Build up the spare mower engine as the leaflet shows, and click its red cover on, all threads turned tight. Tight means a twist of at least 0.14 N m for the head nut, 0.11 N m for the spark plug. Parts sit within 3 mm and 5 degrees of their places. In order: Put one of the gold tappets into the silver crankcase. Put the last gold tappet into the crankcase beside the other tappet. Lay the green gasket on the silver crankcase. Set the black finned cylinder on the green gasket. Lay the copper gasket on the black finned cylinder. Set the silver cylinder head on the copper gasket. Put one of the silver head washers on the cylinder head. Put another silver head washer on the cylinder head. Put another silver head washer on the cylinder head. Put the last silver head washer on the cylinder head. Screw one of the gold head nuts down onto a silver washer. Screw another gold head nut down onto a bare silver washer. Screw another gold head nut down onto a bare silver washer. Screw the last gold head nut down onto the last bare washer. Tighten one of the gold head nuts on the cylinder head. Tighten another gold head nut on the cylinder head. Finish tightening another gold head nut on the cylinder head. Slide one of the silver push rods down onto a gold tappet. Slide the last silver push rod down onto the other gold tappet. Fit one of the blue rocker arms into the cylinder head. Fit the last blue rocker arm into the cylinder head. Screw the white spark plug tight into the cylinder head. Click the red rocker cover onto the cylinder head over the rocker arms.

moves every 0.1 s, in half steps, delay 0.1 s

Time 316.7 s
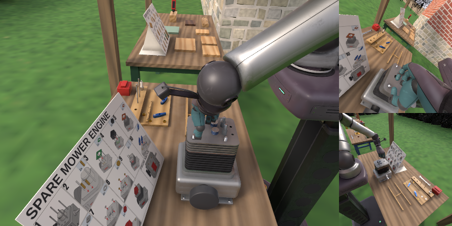C536 R521596370500600500507500600010t518529607i518565608m506543574r490541565l479539559e591490345

hold
R495488528500502500500
R489476558500504500500
R480472598500506500500
R474474624500508500500
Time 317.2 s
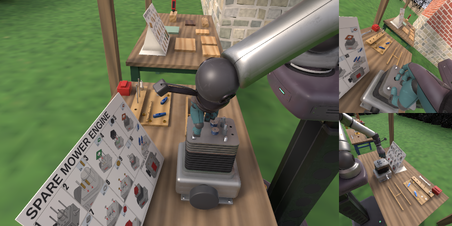C536 R520594373499600500508500600010t518529607i518565608m506543574r490541566l479539560e591489346

R470482640500510500500
R467486648500512500500
R466490650500512500500
R467492651502512501500
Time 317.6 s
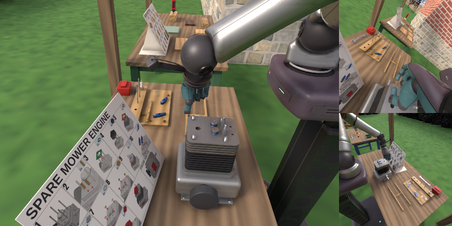C536 R515591393500600500513500599010t518529607i518565608m506543574r490541566l479539560e583485351

R467494651502510501500
R469494652502510501500
R469496652500510500500
R469496649500510500500
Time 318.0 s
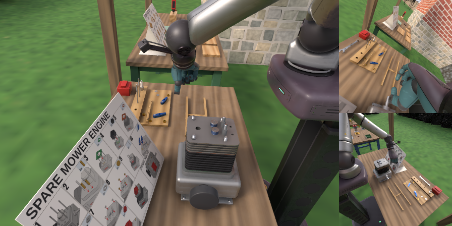C536 R509590417500600500519500598010t518529607i518565608m506543574r490541566l479539560e570485357

R469498649500512500500
R469498649502512501500
R467500651502512501500
R467502651502510501500
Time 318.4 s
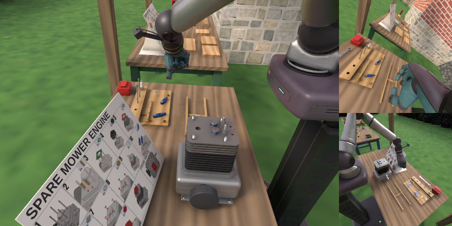C536 R503590441500600500525500597010t518529607i518565608m506543574r490541566l479539560e555487368

R467506651500510500500
R467508651500510500500
R469514649500510500500
R469518649502510501500
